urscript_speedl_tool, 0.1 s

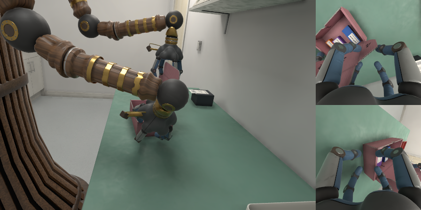R -1 342 649, -19 70 69, 55 -51 67, 64, tips 0 -42 179, 42 0 179, 0 41 178, -42 0 178. L 62 222 936, -2 100 0, -43 -1 90, 64, tips 0 42 179, 42 0 179, 0 -42 179, -42 0 179. Base. Camera 1266, 3 36 93, 100 -9 0

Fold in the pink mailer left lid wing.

speedl(in_tool([0.000, 0.000, 0.000, 0.00, 0.00, 0.00]), a=5) # right
rq_move(177) # right
set_thumb([0.000, 0.000, 0.000]) # right
set_index([0.000, 0.000, 0.000]) # right
set_middle([0.000, 0.000, 0.000]) # right
set_ring([0.000, 0.000, 0.000]) # right
speedl(in_tool([-0.006, 0.014, -0.002, 0.01, -0.06, -1.10]), a=5) # left
rq_move(171) # left
set_thumb([0.000, 0.000, 0.000]) # left
set_index([0.000, 0.000, 0.000]) # left
set_middle([0.000, 0.000, 0.000]) # left
set_ring([0.000, 0.000, 0.000]) # left
set_base([0.000, 0.000, 0.00])
